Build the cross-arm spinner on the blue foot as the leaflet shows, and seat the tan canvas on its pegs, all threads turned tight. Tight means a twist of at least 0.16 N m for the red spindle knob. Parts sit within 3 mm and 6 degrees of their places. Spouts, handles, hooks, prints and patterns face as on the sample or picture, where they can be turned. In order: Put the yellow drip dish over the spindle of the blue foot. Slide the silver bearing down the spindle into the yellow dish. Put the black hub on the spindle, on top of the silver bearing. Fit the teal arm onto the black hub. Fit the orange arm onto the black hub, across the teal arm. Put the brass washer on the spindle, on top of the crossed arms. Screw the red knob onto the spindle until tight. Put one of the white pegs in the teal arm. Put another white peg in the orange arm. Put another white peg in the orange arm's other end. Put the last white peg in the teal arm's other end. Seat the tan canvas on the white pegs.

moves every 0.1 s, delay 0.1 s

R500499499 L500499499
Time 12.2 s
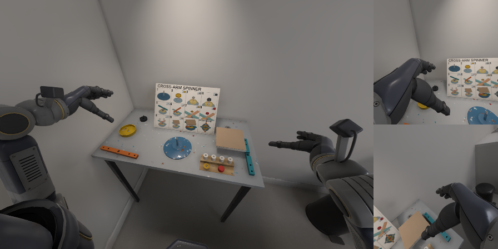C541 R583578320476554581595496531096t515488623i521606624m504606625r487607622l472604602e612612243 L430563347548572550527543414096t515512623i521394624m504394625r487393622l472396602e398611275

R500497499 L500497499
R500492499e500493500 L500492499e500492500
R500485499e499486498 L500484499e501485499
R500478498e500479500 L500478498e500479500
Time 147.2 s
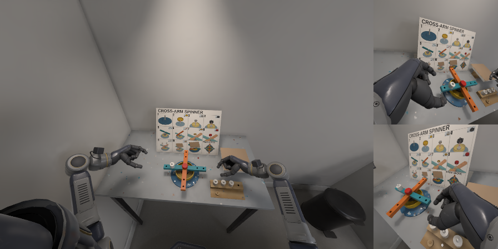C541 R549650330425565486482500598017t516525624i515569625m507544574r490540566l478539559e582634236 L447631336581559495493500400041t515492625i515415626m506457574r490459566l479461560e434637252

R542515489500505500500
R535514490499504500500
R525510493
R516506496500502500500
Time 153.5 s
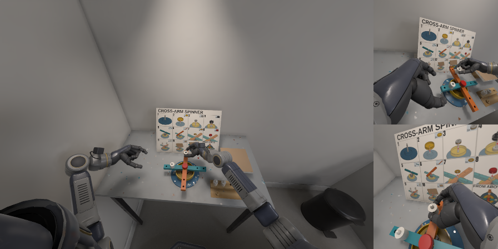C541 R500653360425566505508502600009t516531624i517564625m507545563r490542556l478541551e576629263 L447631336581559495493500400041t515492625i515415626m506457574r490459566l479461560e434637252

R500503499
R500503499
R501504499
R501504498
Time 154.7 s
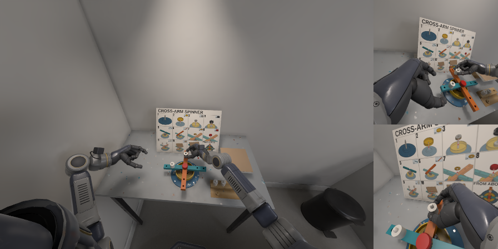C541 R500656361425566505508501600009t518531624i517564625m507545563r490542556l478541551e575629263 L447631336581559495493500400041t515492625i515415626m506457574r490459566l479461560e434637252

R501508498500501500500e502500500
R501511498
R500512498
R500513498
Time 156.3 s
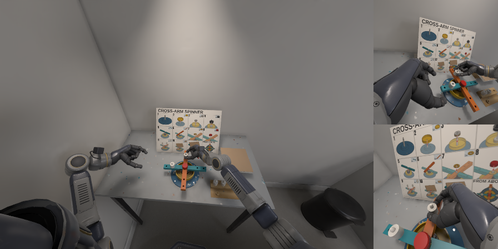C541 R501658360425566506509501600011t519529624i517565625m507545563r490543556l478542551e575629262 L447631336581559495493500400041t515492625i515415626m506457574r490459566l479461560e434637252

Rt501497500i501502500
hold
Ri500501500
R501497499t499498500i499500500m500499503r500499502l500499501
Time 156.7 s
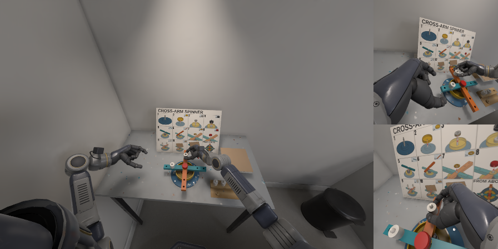C541 R500658360425566505509502600015t520527624i517567625m507545563r490543556l478542551e575629263 L447631336581559495493500400041t515492625i515415626m506457574r490459566l479461560e434637252

R503490498t497498500i499501500m500499507r500498506l501498505
R508484497t496498500i498501500m500498507r500498506l500499503
R520486489500498500500i499502500m499500506r500498504l501499505
R534493480500497500500t498500500i499501500m499500505r500500504l501499504
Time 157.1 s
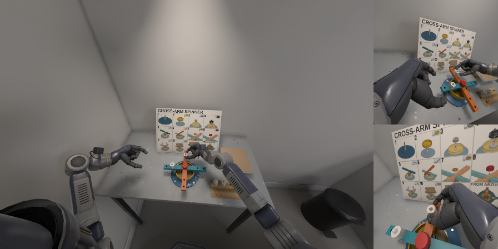C541 R505653358425566505508502600016t517525624i516568625m507543570r490540562l478540555e577630260 L447631336581559495493500400041t515492625i515415626m506457574r490459566l479461560e434637252

R541499475500496500500m500500502
R543503474500496501500t499500500m500500502r500500502l500500502e507507468
R543504473500495501500r500500502l500500501
R544505473500495500500
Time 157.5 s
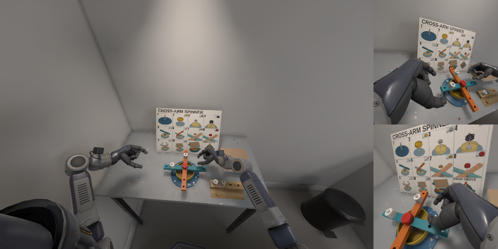C541 R523654348424565501502501600017t516525624i515569625m506543573r490540565l479539559e579634246 L447631336581559495493500400041t515492625i515415626m506457574r490459566l479461560e434637252

R544505473500495500500
R544505473500495500500
R544505473500495500500m500500501
R543505474500496500500e502500486
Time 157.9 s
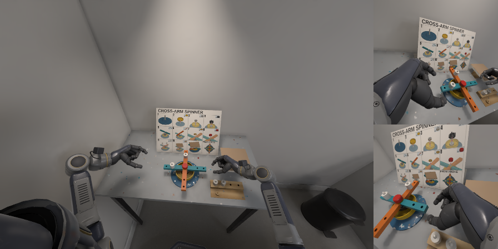C541 R543656336424565496496501600017t516525624i515569625m506543574r490540566l479539559e576636236 L447631336581559495493500400041t515492625i515415626m506457574r490459566l479461560e434637252

R538504477500496500500
R533504480500496500500
R524503485
R515501491500498500500
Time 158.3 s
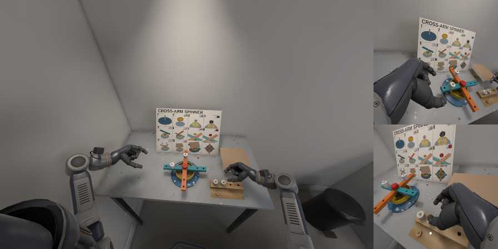C541 R557657328425565493492500600016t516525624i515569625m506543574r490540566l479539559e577636232 L447631336580559495493500400041t515492625i515415626m506457574r490459566l479461560e434637252

R507501495
hold
hold
hold
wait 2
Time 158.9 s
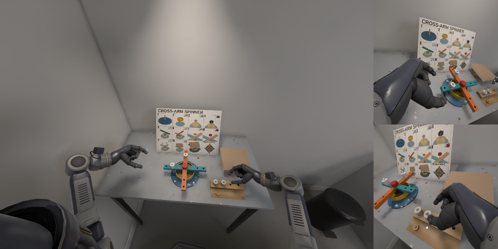C541 R559658327425565492490500600016t516525624i515569625m506543574r490540566l479539559e578636232 L447631336580559495493500400041t515492625i515415626m506457574r490459566l479461560e434637252

R499499499
hold
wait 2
R495506499
R489514498
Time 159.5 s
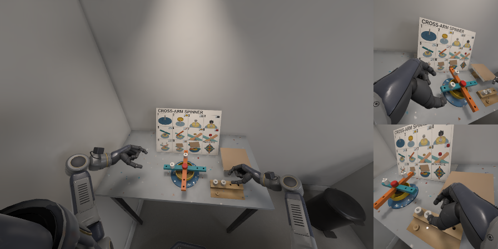C541 R558659327425565492490500600016t516525624i515569625m506543574r490540566l479539559e577636232 L447631336580559495493500400041t515492625i515415626m506457574r490459566l479461560e434637252

R485521497
R485523497
R488519498
R492514498t500503500i500497500
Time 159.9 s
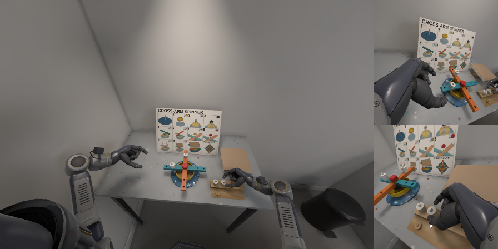C541 R552668326425565492490501600016t516525624i515569625m506543574r490540566l479539559e571638231 L447631336580559495493500400041t515492625i515415626m506457574r490459566l479461560e434637252

R497507499t500504500i500496500
R500503499i500496500
Rt500504500i500496500
Rt499500500i499499500
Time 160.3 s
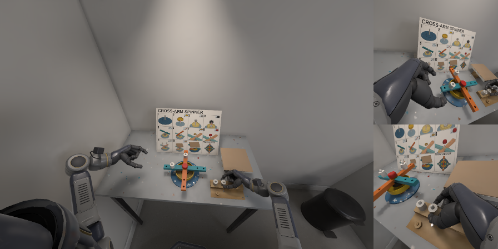C541 R551670326425565492490500600011t516528624i515566626m506543574r490540566l479539559e570638231 L447631336580559495493500400041t515492625i515415626m506457574r490459566l479461560e434637252

Rt500511497i501489497m500500499r500500499l500500499
Rt501522493i503478492m500500497r500500497l500500497
R500498499t503529488i505471487l501500497
R500492499m500500497r500500497
R499484499t503529488i505471487m500500497r500500497l501501498
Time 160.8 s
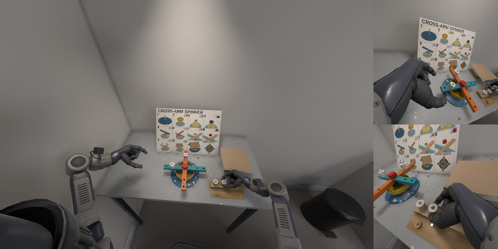C541 R551670326425565492490500600008t515530624i517564625m506543572r490540563l479539556e570638230 L447631336580559495493500400041t515492625i515415626m506457574r490459566l479461560e434637252

R495475499500499500500m500500497l500500498e507499500
R490469500500498500500m500500497r500500497l500500498
R478468500500496500500t504528489m500500497l500500498
R466471500500494500500m500500497r500501497l500501498
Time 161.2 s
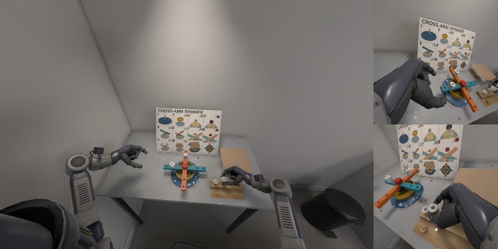C541 R549660326425565491489501599008t515531624i516564625m506543568r490540560l479540554e572637231 L447631336580559495493500400041t515492625i515415626m506457574r490459566l479461560e434637252

R458480500500492500500
R453489500500491500500m500500497r500501498l500501498
R451495500500491500500
R452498501500491500500e511495518
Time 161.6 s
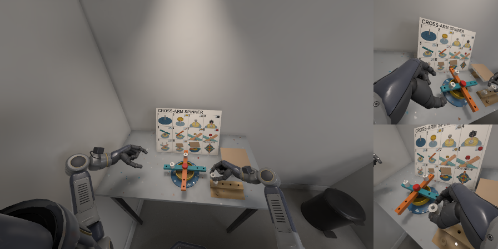C541 R531651326427566482477501597008t515530624i516564625m506543565r490541558l478541552e575637235 L447631336580559495493500400041t515492625i515415626m506457574r490459566l479461560e434637252

R453500500500491500500m500502499r499501499l500501499e511494521
R455500500500492500500e508494523
R459501500500493500500e504495523
R466502500501494500500t505529488r500502499e502495521
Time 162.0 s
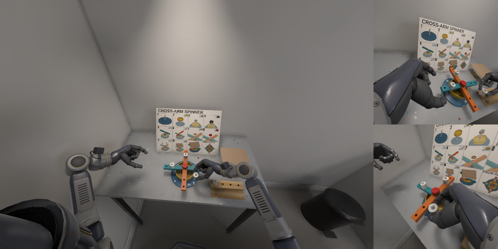C541 R508651326431566471463502593009t515530624i516564625m506545563r490542556l478542551e579634247 L447631336580559495493500400041t515492625i515415626m506457574r490459566l479461560e434637252

R475502500501496501500
R484501499500497501500
R493500499
hold
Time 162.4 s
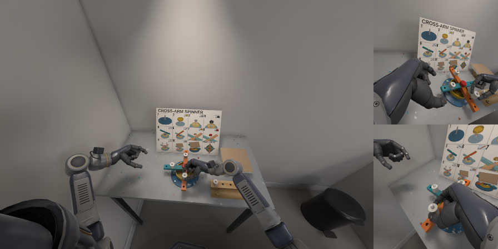C541 R498652326433566466456501590009t516530624i516564625m506545563r490543555l478542550e580632252 L447631336581559495493500400041t515492625i515415626m506457574r490459566l479461560e434637252

hold
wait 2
R501500499
hold
hold
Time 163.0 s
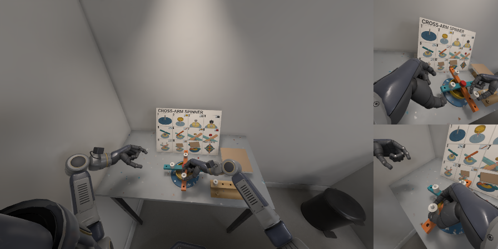C541 R498652326432566467457501590009t516530624i516564625m506545563r490543555l478542550e579632251 L447631336581559495493500400041t515492625i515415626m506457574r490459566l479461560e434637252

hold
R501500498501500500500
R501501497502500499500
R501502498
R500502499501500500500
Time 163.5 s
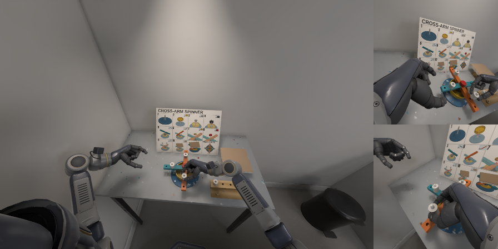C541 R498653326433567468457500590009t516530624i516564625m506545563r490543555l478542550e579633250 L447631336581559495493500400041t515492625i515415626m506457574r490459566l479461560e434637252

R500503499
R501504499
R501504499
R500504499
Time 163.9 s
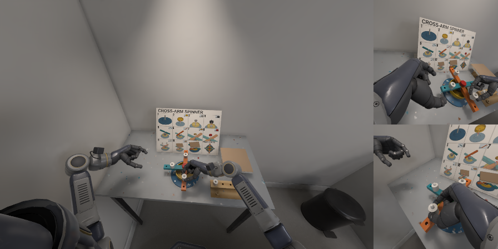C541 R498654326433567468457500590009t517530624i516564625m506545563r490543555l478542550e579633250 L447631336581559495493500400041t515492625i515415626m506457574r490459566l479461560e434637252

R500504498
R500504498
hold
hold
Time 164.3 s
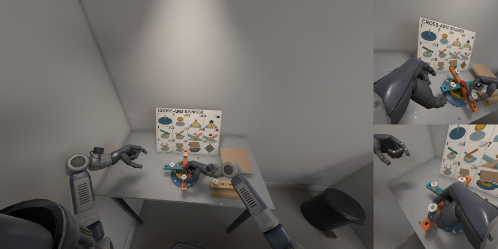C541 R498656326433567468457499590009t517531624i516564625m506545563r490543555l478542550e578633249 L447631336581559495493500400041t515492625i515415626m506457574r490459566l479461560e434637252

Rt502529488
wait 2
R500504498500501500500
R500508498500502500500
R500510497
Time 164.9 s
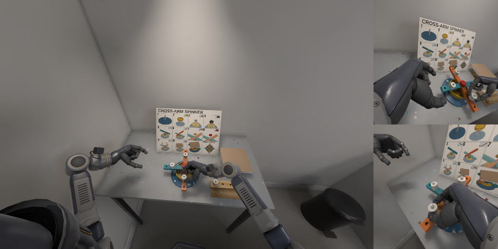C541 R498656326432567469458499591009t517531624i516564625m506545563r490543555l478542550e577634248 L447631336581559495493500400041t515492625i515415626m506457574r490459566l479461560e434637252

R500512497
R500512498t501528489
R500511498
R500512498
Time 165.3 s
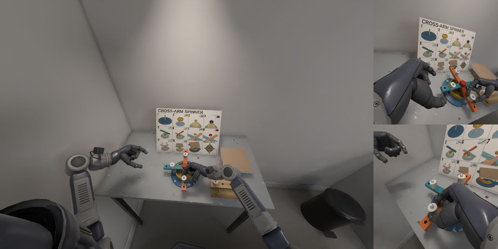C541 R498659326431566470459498591009t518530624i517563625m506545563r490543555l478542550e576635248 L447631337580559495493500400041t515492625i515415626m506457574r490459566l479461560e434637252

R500512498499500498500
hold
R499511497
R499506498
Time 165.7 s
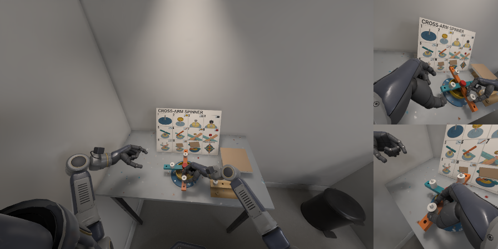C541 R498659327431566471459498591009t519530624i517563625m506545563r490543555l478542550e576635248 L447631337580559495493500400041t515492625i515415626m506457574r490459566l479461560e434637253

R499502498
R499500498
R499498498t501523492i503478492
R499498498t501508498i501492498
